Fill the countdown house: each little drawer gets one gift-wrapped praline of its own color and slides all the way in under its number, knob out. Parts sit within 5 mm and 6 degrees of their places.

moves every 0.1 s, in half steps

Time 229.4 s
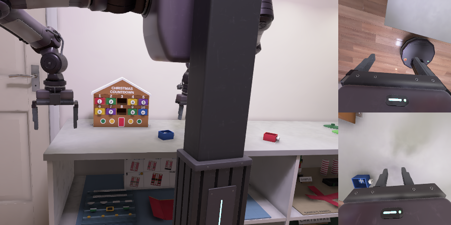C511 R525573590489599508581505559038e588475543 L408561465500600500593500536110e401469395

R579494570508494510500
R582496567508494510500
R587496560510492510500
R591496554510492510500
R595498545510492510500
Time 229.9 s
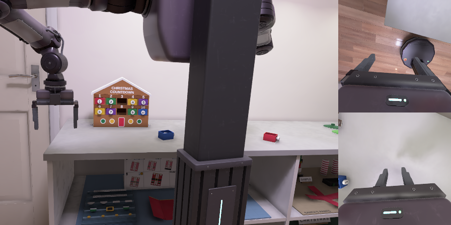C511 R546572607479597514576507564038e598473540 L408561465500600500593500536110e401469395

R599498536510492510500
R603498526512492511500
R603498516512492513500
R604500500512492513500
R604500490512492511500
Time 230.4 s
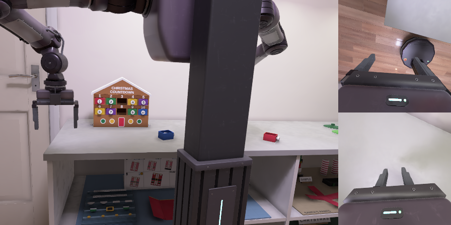C511 R577572615466592522569508572038e611472533 L408560465500600500593500536110e401469395

R603500479512494511500
R601500469512494511500
R597502459510492508500
R592502452510492508500
R590504444510494508500
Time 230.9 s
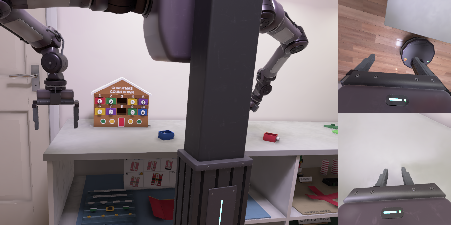C511 R605573606457585529563506577038e625470521 L408560465500600500593500536110e401469395

R587504439510496508500
R582504434510496508500
R581504429510494508500
R577504427509494508500
R573504426509496508500
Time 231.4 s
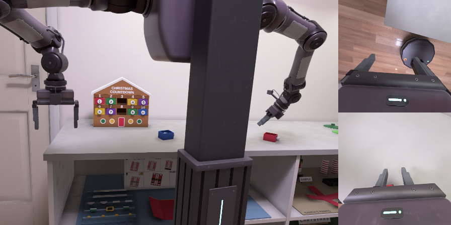C511 R628575587449579534559504581038e634467509 L408560465500600500593500536110e401469395

R572504423509496506500
R570504421509496506500
R564504424509496506500
R554504428509496506500
R539502443
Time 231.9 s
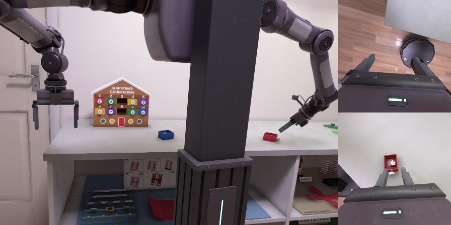C511 R645576569444574537556501583038e636473502 L408560465500600500593500536110e401469396

R524502462503500503500
R512500484
hold
hold
hold
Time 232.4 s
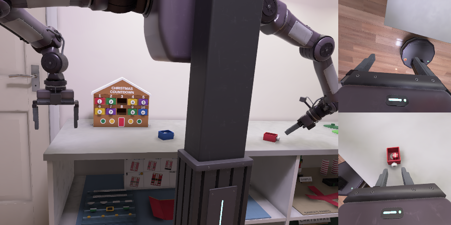C511 R650576562442572538555500583038e636478499 L408560465500600500593500536110e401469396

hold
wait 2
R497498497
R495496497
hold
hold
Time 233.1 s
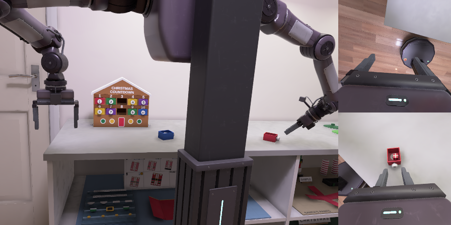C511 R649576562442572539555500583038e636477499 L408560465500600500593500536110e401469396

hold
R487518505500498500500
R474538515
R470546518e477544511
R472542516500500500475e475544511
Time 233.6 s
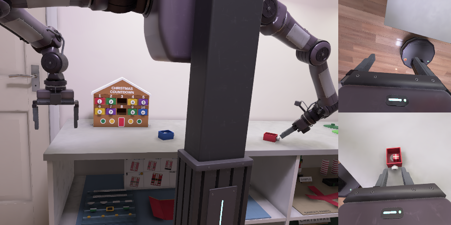C511 R646582564442572538555500584038e633483501 L408560465500600500593500536110e401469396

R479530510e480532508
R491516504
R496506499
hold
hold
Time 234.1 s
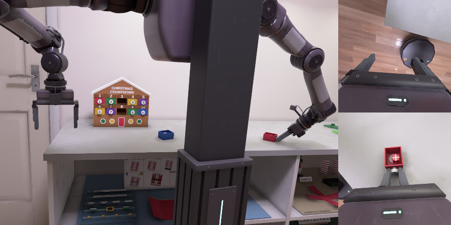C511 R642588567442572538555500584020e630488502 L408560465500600500593500536110e401469396

R498500498500500500492
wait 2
R498484498
R498466498
R495452493
R486446481
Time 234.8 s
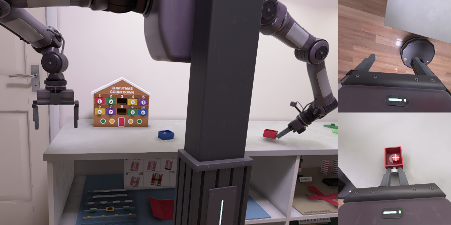C511 R642582566442572538555500584020e634478503 L408560465500600500593500536110e401469396

R475448464
R463456451
R456472446
R456488448
R468498458
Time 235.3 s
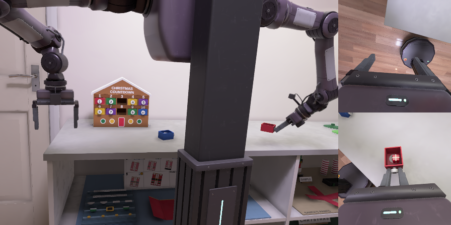C511 R632573554442572538555500584020e639457501 L408560465500600500593500536110e401469396

R481500473
R490500488
hold
hold
B500501500
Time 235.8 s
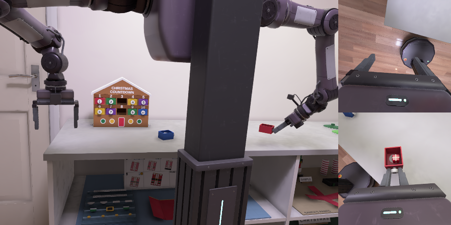C511 R630573551442572538555500584020e639455501 L408560465500600500593500536110e401469396

B502509501
B504522504
B505531506
B504529506
B503516504
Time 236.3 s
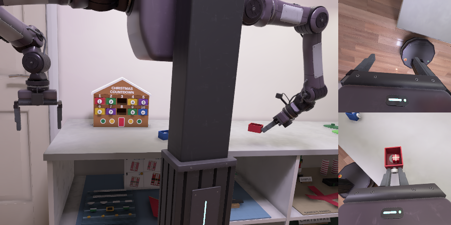C511 R614572550442572537553500585020e627455500 L394561460501600500593499538110e390469391

hold
hold
hold
hold
hold
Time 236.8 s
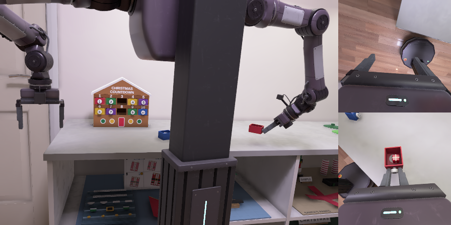C511 R617574550441571537553501585020e626455500 L397560461500600500593501538110e390469391

hold
hold
hold
hold
R488498499500502500500
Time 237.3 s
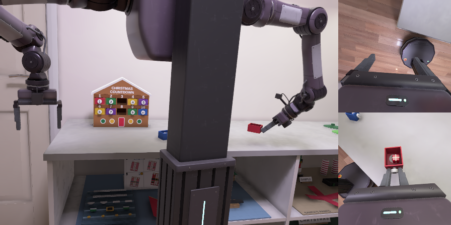C511 R616573550441572537553500585020e626455500 L396560461500600500593500538110e389469391

R467494501500504500500
R437490507500508500500
R414490508500512500500
R400490507500512500500
R396490508500514500500
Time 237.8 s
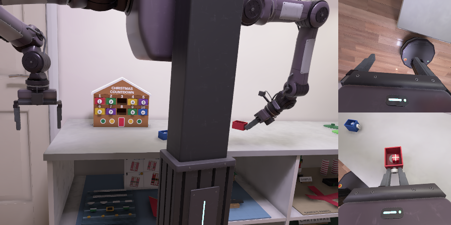C511 R594571553445572543561500579020e626449500 L395560461500600500593500538110e389469391

R394490508500514500500
R394490508500514500500
R394490506500514500500
R394492506500514500500
R394492506500514500500
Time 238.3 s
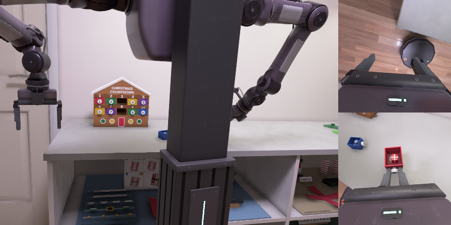C511 R565569555452572550572500570020e626451501 L395560461500600500593500538110e389469391

R394494506502514500500
R394494506502514500500
R394494506500516500500
R396496508500516500500
R396496508500514500500
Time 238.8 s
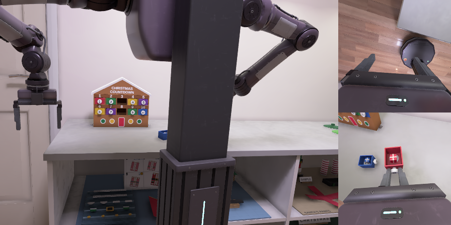C511 R535568558459572557581500559020e623468505 L395560461500600500593500538110e389469391

R396496508500514500500
R396498508500514500500e449586530
R396500508500514500500e438586532
R396498510500514500500e426586529
R397500511500514500500
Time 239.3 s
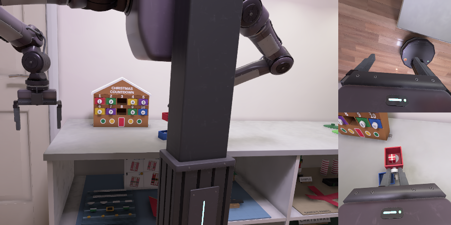C511 R505568561468572561588500547020e607492512 L395560461500600500593500538110e389469391

R395500512502514500500
R397500515502514502500
R397502515500514502500
R398502517500514500500
R398502517500514500500
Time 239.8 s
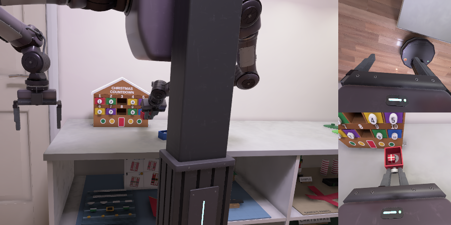C511 R476569566476572565594500534020e579509518 L395561461500600500593500538110e390469391

R398502519500514500500
R399502521500514500500
R404502520500512502500
R412502520500510502500
R437502515502508502500
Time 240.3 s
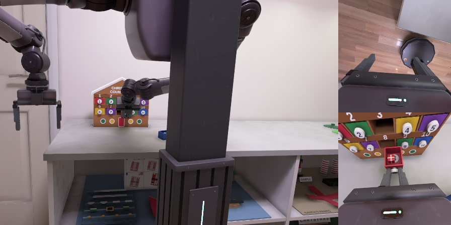C511 R449570572485572568597500522020e547512519 L395561461500600500593500538110e390469391

R463500508
R487500503500502500500
hold
hold
hold
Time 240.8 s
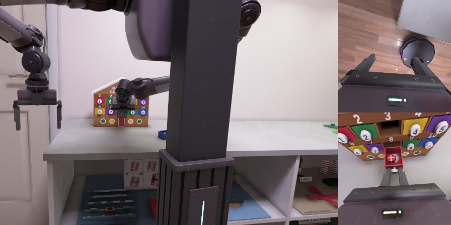C511 R445571572486572568598500521020e540511518 L395561461500600500593500538110e390469391

hold
hold
hold
R502498498
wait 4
R504498501
hold
hold
hold
R504498493499500512500
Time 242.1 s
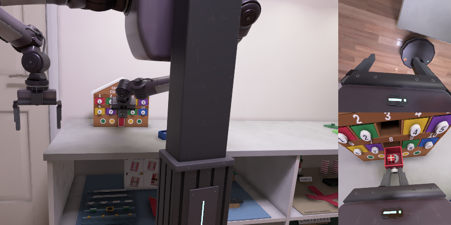C511 R446571573486572568598500521020e540511518 L395561461500600500593500538110e390469391

R504498489497500522500
R505498487497500524500
R507496487495500522500e530516484
R526498495497500514500
R540500503
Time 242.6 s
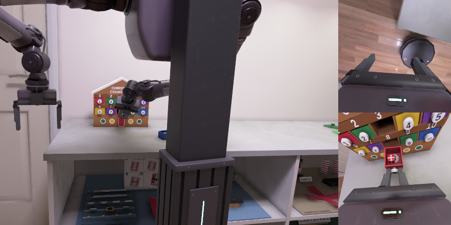C511 R448571570473570566596518520020e550515516 L395561461500600500593500538110e390469391

R510498500
R471498494
R471498494
R495498497
R526498504
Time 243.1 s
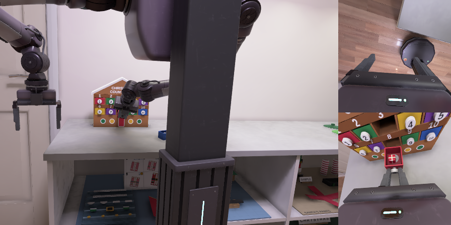C511 R446571570473570566596518520020e548514516 L395561461500600500593500538110e390469391

R544498505
R512498501
R471498494
R469498493
R489498496
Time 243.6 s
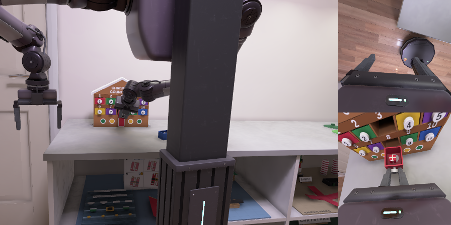C511 R446571570473570566596518520020e548514516 L395561461500600500593500538110e390469391

hold
hold
hold
hold
R499498504502500490500
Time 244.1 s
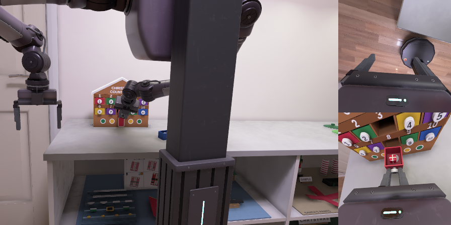C511 R446571570473570566596518520020e548514516 L395560461500600500593500538110e390469391

R498498510504500480500
R499498512505500478500
R502500511504500480500
R503496507503500488500
hold
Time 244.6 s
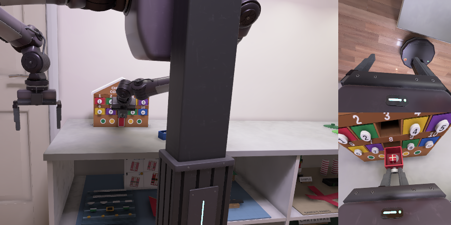C511 R445571572484572568598502521020e541511518 L395561461500600500593500538110e390469391

R502498498
R502498498500500500500
hold
hold
hold
R500498510500498500500
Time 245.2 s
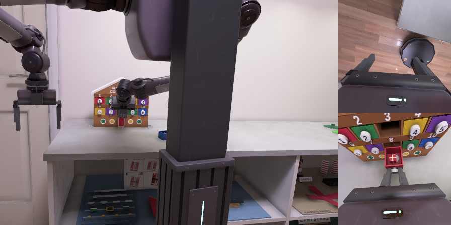C511 R445571573485572568598501521020e540511518 L395561461500600500593500538110e390469391

R498496520
R497496522
R497498516
R500498508
hold
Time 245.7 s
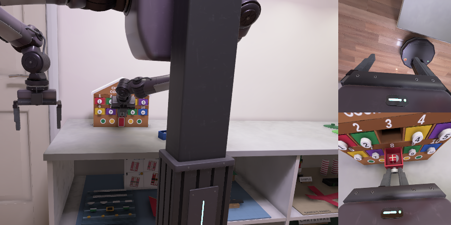C511 R444571577485572568598501521020e538510518 L395561461500600500593500538110e390469391

hold
hold
hold
R500498510
R497498524
R494498536
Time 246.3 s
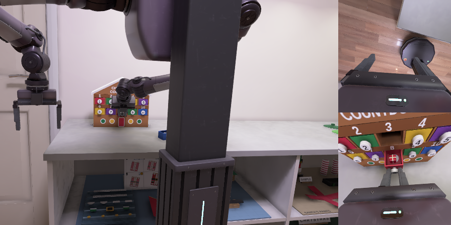C511 R444571580484572568598501522020e537510518 L395561461500600500593500538110e390469391

R493498541
R494498540
R495498532
R499498524
R501498515502500500515
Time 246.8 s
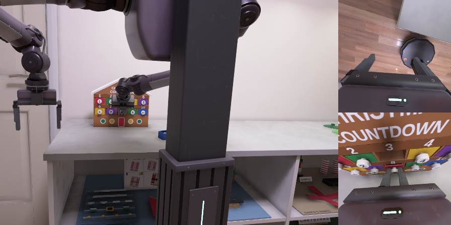C511 R441571590485572568598501521020e531506519 L395561461500600500593500538110e390469391

hold
R502498500
R502498500500500500500
hold
hold
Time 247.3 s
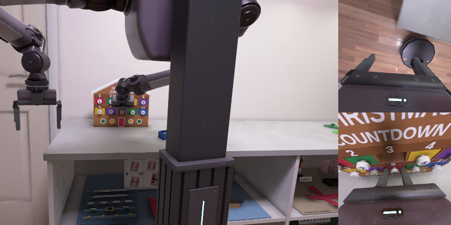C511 R441571591485572568598500521035e530506519 L395561461500600500593500538110e390469391

hold
hold
R506496489
R509494479
R509494469
R509494467e514514493
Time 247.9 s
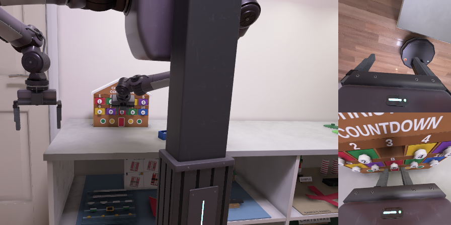C511 R442570586485572568598500522035e533507519 L395561461500600500593500538110e390469391

R508494473e510512492
R506494481
R504496489
hold
R502500498
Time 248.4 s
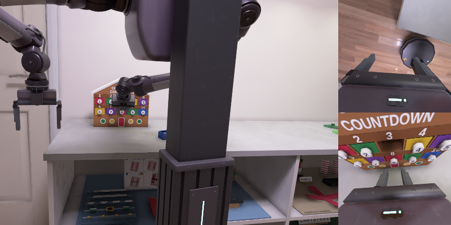C511 R443569583485572568598500521035e536509519 L395561461500600500593500538110e390469391

hold
hold
Re498488510
Re497480522
Re497476524
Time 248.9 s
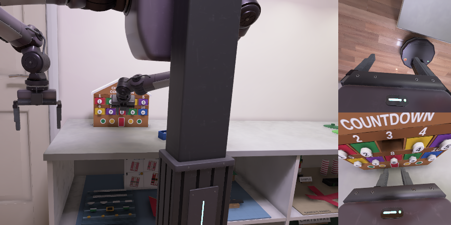C511 R443570583485571568598500521035e536507521 L395561461500600500593500538110e390469391

Re495476523
Re491474523
Re490478516
hold
hold
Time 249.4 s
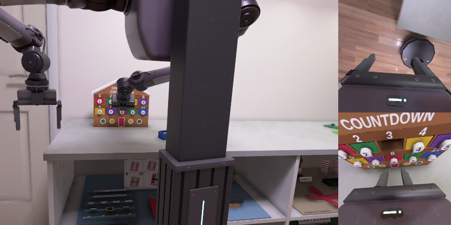C511 R443569583485572568598500521035e536502526 L395561461500600500593500538110e390469391

R511496496497494495503
R524496493494486490500
R541496488489474485500
R557494484486464479500
R565494481485458476500
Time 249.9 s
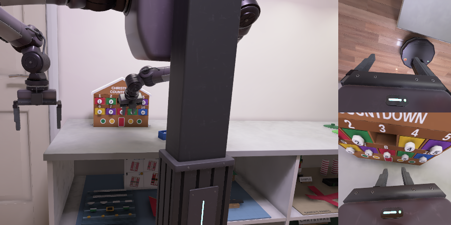C511 R453569580481580558590490543038e546503528 L395561461500600500593500538110e390469391

R568496480482452478500
R568498478482450478500
R568500478484450480500
R568502478485448484500
R570502478485446486500
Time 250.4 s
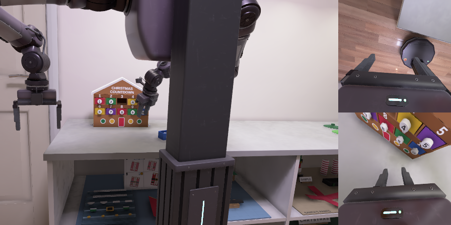C511 R472569574474591534556485581038e563501531 L395561461500600500593500538110e390469391

R570504480486446489500
R570506480485446493500
R568508478487444495500
R568508478488444497500
R568510478489446502500
